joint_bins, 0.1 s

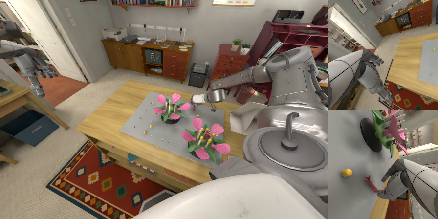R joints 69 81 -110 83 -152 -7 -155, 611 -538 63, 42 -32 -85, 61 79 0, 15, tips 15 28 134, 16 73 136, 7 47 80, -11 43 71. L joints 79 65 -45 129 73 -99 76, 587 190 483, 0 0 -100, -100 0 0, 104, tips 9 10 133, 25 -112 135, 6 -113 135, -11 -113 131. Torso joints 836. Base. Head -25 47. Camera 129 -36 694, 62 -29 -73, -42 -91 0

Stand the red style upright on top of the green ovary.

128 128 128 128 128 128 128 38 128 128 128 128 128 128 128 128 128 128 128 128 128 128 128 128 128 128 128 255 128 128 128 128 128 128 128 128 128 128 128 128 128 128 128 128 128 128
